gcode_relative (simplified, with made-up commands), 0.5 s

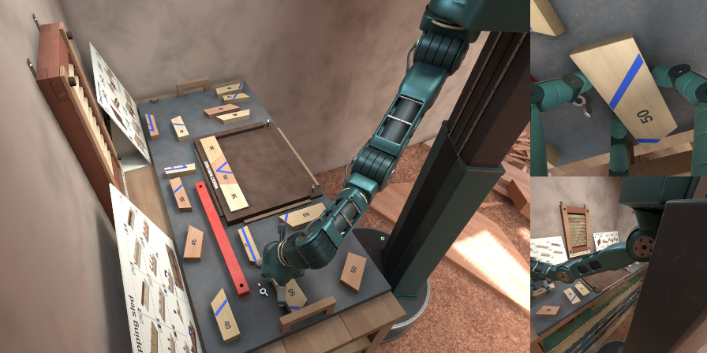R 443 433 46, 0 0 -100, -89 46 0, 60, tips 0 -36 152, 38 22 153, -31 18 151. Base. Camera 459 846 872, 4 -69 -72, -100 -7 1

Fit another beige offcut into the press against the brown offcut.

G91 G1 X2.8 Y-4.6 Z1.3 A0.0 B0.0 C0.0 S45.0
